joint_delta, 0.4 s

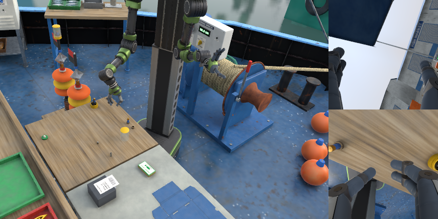R joints -4 4 82 37 -91 83, 468 -134 919, 0 -6 -100, 17 -98 6, 26, tips 0 -22 146, 12 21 147, -12 21 147. L joints 44 -20 141 1 -35 -1, 403 524 1431, 59 55 58, 43 40 -81, 126, tips 0 75 145, 12 -74 147, -12 -74 147. Torso joints 838. Base. Camera 1811 741 2178, -73 -27 -63, -42 90 10

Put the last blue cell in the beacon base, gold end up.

R356586383510522474501t500499500i500500500m500500500 L500500500501500499500 B500500500
